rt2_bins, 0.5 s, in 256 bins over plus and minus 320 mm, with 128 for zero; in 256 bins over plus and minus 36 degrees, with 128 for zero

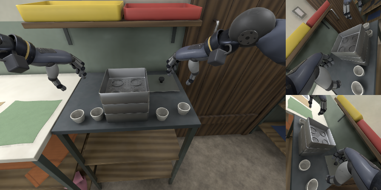R 521 -130 182, 22 1 -98, 63 76 15, 57, tips 15 11 124, 21 83 126, 4 83 125, -13 84 122, -28 86 110. L 496 238 181, 22 1 -98, -76 62 -17, 57, tips 15 -11 124, 21 -83 126, 4 -83 126, -12 -84 122, -27 -86 109. Base. Head 0 40. Camera 135 0 421, 77 0 -64, 0 -100 0

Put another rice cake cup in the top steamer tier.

0 127 122 123 130 143 108 91 128 128 128 128 129 128 128 129 128 128 129 128 128 128 128 126 132 123 124 144 150 91 128 128 128 128 127 128 128 127 128 128 127 128 128 128 128 128 128 128 128 128
